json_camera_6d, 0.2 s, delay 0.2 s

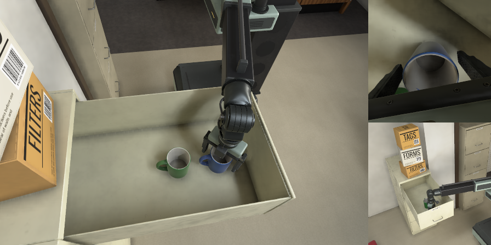R 124 125 803, -5 52 85, 81 52 -27, 110. Camera 791, 5 -53 -85
{"arm": {"position": [0.124, 0.125, 0.803], "rotation": [0.578, -0.678, 0.453, 0.814, 0.515, -0.268], "gripper": 0.110}}

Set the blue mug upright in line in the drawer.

{"arm": {"position": [0.126, 0.105, 0.771], "rotation": [0.578, -0.678, 0.454, 0.814, 0.515, -0.268], "gripper": 0.110}}
